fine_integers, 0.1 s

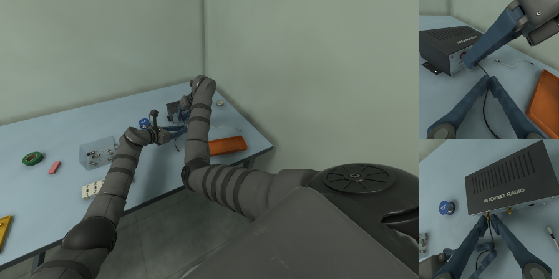R 711 -292 49, 53 22 -82, -12 -94 -33, 7. L 649 -268 27, 21 -89 -40, -95 -29 14, 0. Camera 87 -44 577, 57 -38 -72, -56 -83 0
71051,-29215,4851,-27306,2980,-7510,701,64944,-26801,2720,17841,-11988,10274,7

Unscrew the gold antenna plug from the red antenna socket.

71041,-29185,4801,-29907,2027,-8117,1514,64913,-26802,2711,17844,-11996,10274,23
